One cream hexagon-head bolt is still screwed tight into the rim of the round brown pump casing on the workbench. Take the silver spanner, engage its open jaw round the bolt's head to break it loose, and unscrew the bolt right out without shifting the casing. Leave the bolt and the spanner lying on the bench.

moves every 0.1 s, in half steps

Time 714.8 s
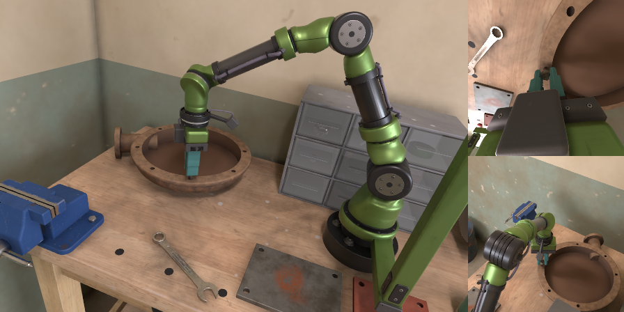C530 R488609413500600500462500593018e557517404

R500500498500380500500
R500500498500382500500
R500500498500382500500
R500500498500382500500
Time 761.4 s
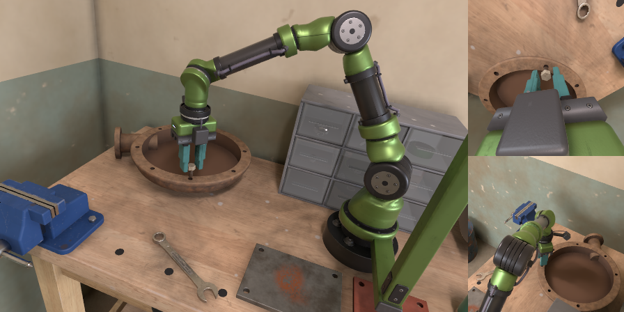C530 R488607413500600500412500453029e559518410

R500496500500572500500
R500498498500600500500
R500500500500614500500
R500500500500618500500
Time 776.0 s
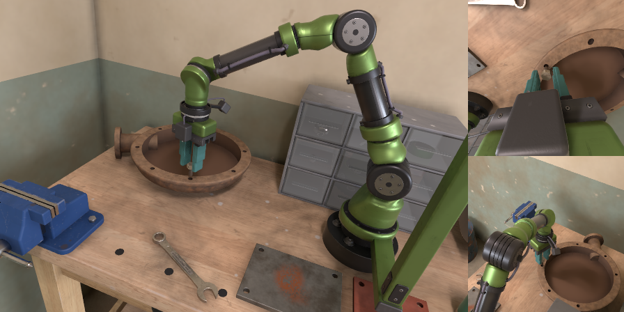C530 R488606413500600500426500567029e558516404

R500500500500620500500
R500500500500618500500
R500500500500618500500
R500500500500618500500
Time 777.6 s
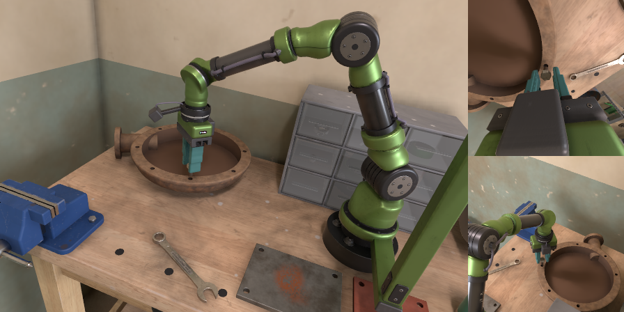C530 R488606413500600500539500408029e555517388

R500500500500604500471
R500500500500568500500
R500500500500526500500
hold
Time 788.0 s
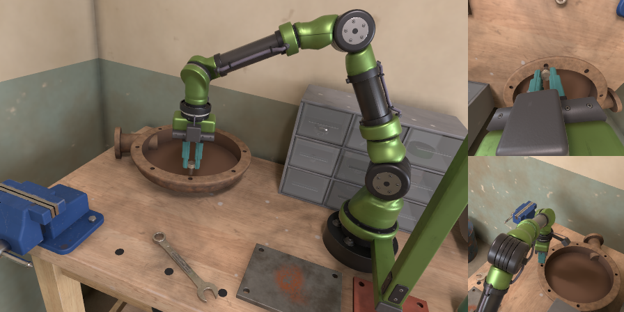C530 R488605413500600500401500483018e559517408

R500498500500424500500
R500500500500466500500
hold
hold
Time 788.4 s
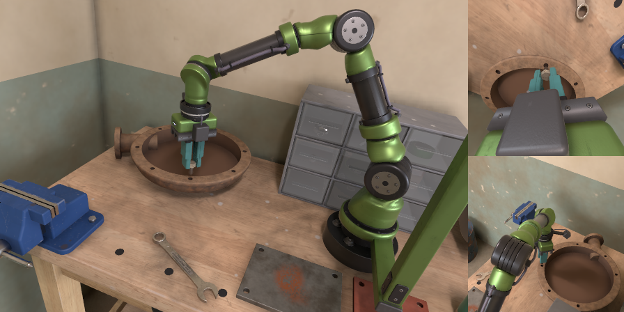C530 R488605413500600500413500450018e559517409

R500498500
R500486500
R497476496502500502500
R487476486512494508500
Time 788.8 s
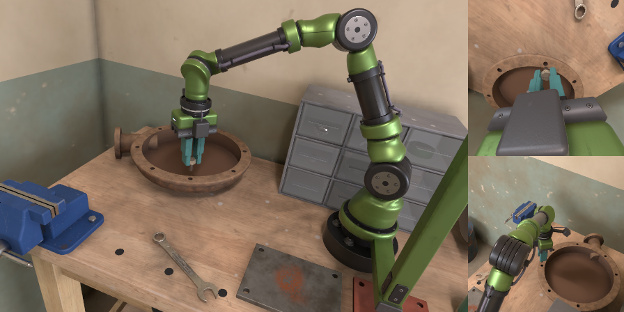C530 R487601412499600502413500450018e560516409

R477482476521490512500
R470492469527488515500
R465498466528486519500
R464500462528486521500
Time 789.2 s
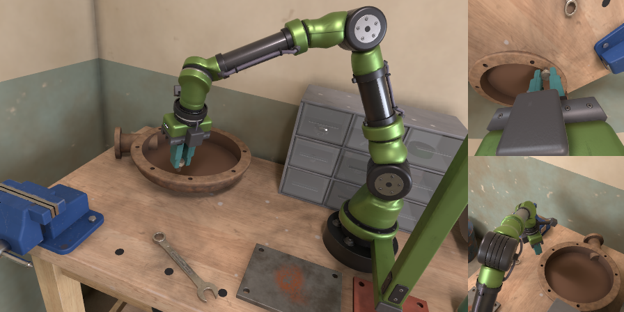C530 R481600405485597521419500442018e561515402

R464502462529486523500
R465506466529486523500
R468512467529488523500
R470524467529488523500
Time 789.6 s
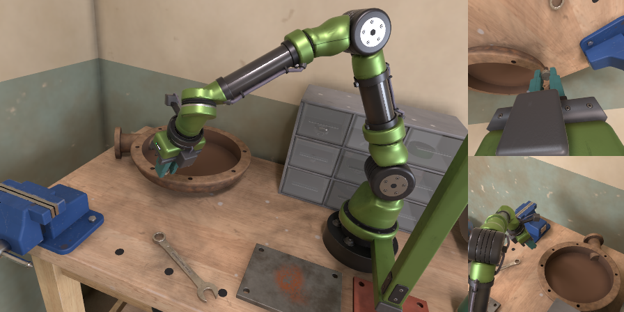C530 R473602397466586539425500434018e559515394

R470538471527488524500
R478562480525492524500
R485584486522496522500
R491596496518498521500
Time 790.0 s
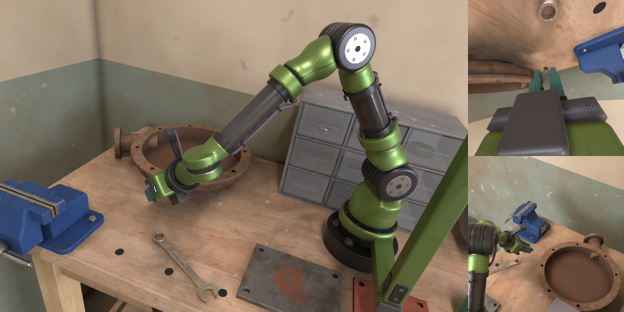C530 R469617393451571551429501430018e550520385

R496596501515498517500
R498572502510500510500
R498542500e472528493
R498520500
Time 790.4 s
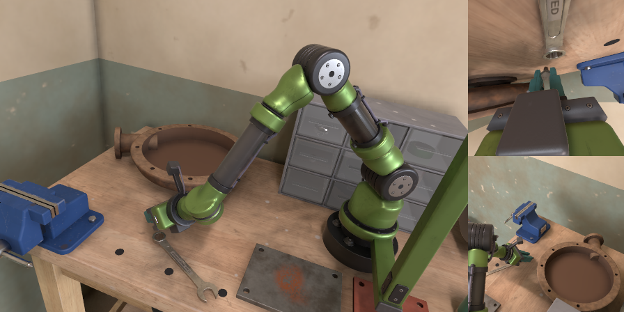C530 R468631393446564555429500430018e541530379

R500510500
hold
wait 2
R500500500500500500532
hold
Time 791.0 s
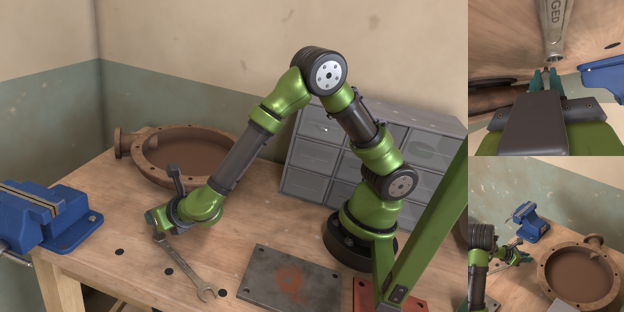C530 R468632393446564555429500430018e540530379

hold
hold
hold
hold
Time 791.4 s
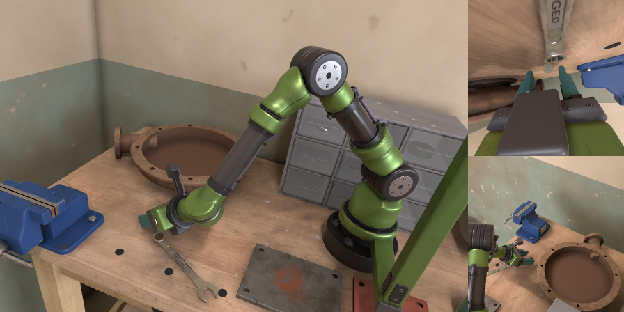C530 R468632393446564555429500430050e540531379

R502494500
R504484497
R507466493
R510444488498500498500
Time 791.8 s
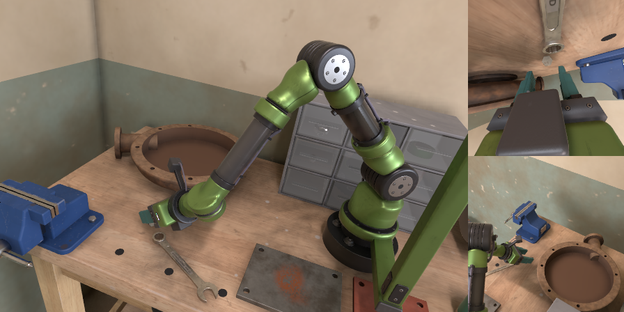C530 R470626392446565554429500430050e542528380

R514430487493500493515
R514426489485500484500
R512432488478500480530
R510440488475500476500
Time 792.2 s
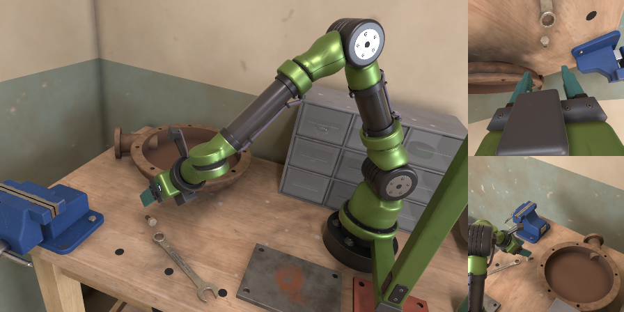C530 R472611390455577545429499430068e553518385

R508450490477500476529
R507456493480500479500
R507466493483500483505
R505478495488498488500
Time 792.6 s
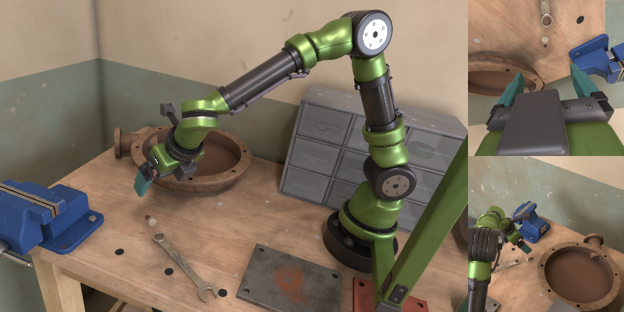C530 R474602388467588533429500430094e558515391

R504488497
R500496500498500498500
R500500500
hold
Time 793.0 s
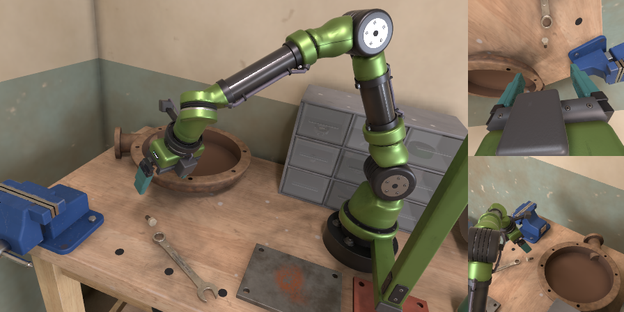C530 R474601388468589532429499430094e558515392

hold
hold
hold
hold
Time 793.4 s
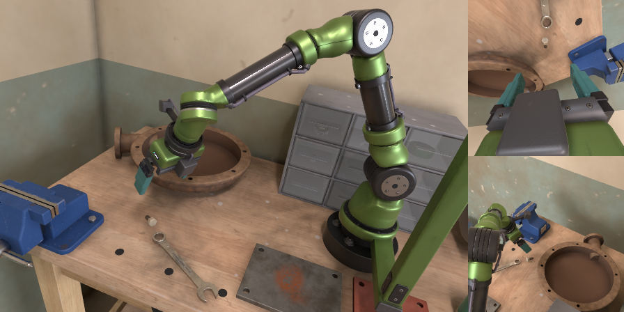C530 R474601388468589532429499430094e558515392

hold
hold
hold
hold
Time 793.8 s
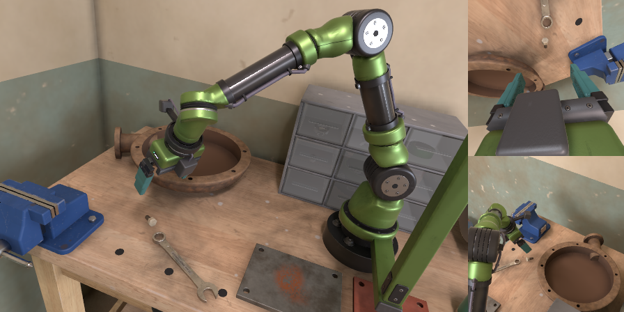C530 R474601388468589532429499430094e558515392

done
